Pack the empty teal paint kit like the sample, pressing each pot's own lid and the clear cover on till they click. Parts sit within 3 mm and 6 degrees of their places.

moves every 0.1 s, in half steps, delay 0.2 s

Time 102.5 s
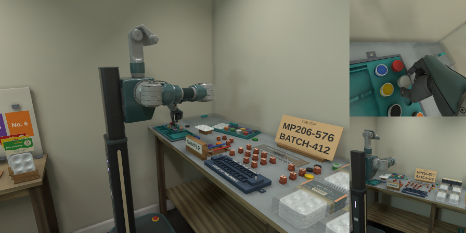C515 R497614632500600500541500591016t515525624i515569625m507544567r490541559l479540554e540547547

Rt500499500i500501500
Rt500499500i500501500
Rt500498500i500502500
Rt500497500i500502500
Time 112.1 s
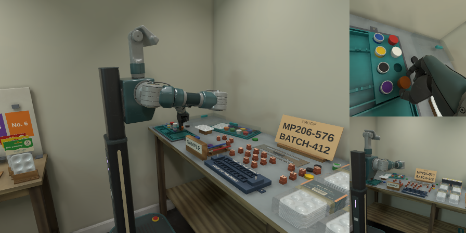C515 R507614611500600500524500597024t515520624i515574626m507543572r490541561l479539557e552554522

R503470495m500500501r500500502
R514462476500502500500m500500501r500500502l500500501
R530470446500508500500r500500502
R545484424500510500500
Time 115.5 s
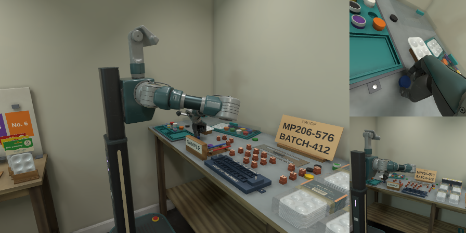C515 R531620574500600500541500591016t515526624i514570626m506543574r490540566l479539559e554554477

R496476500m500500497r500500497l501500497
R492448507m500500497r500500497l500500498
R473426534500498500500
R450426563500494500500m500500497r500501498l500501498
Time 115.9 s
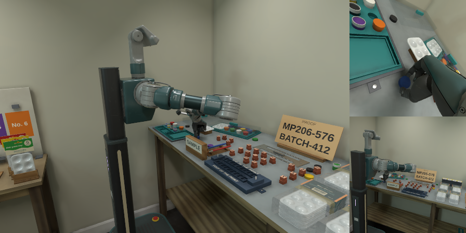C515 R531615574500600500541500591016t515525624i515569626m506543570r490540562l479539556e554551477

R431446589500492500500
R422470602500492500500
R418490607500492500500t501506499m500501499r499501499
R417498609500492500500
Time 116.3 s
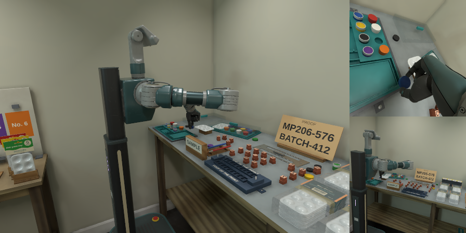C515 R519604590500600500537500593016t515525624i515569626m506543567r490541560l479540554e557547498

R415500608500492500500
R415500608500492500500
R415500608501492498500
R418502607501492498500e440534611
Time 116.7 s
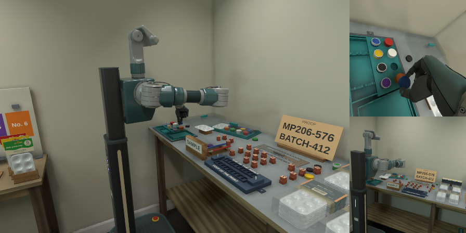C515 R502604612500600499531501595017t515525624i515569626m506544566r490541559l479540554e551549527

R420506602502492501500e435540598
R427512592502492501500e435534584
R446516572e444534562
R464520547e459542534
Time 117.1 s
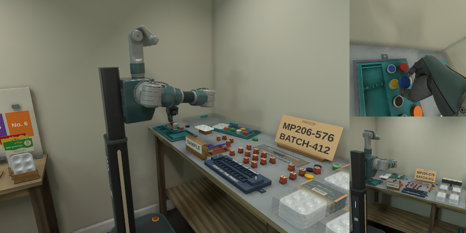C515 R485605632500600499526501597017t515525624i515569626m506544566r490541559l479540554e538555549

R483516521e479534512
R496506505
hold
R501498498500498500500
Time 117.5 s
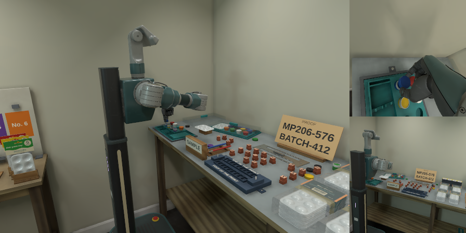C515 R480608639500600499525501597017t515525624i515569626m506544566r490541559l479540554e532560554

hold
hold
hold
hold
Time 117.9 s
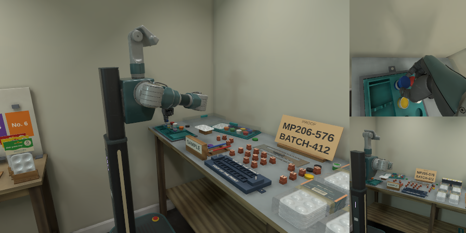C515 R481608639500600499524501597017t515525624i515569626m506544566r490541559l479540554e532560553

R499500497
R500500496
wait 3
R499514497
R501526498502500501500
R501528498e497526492
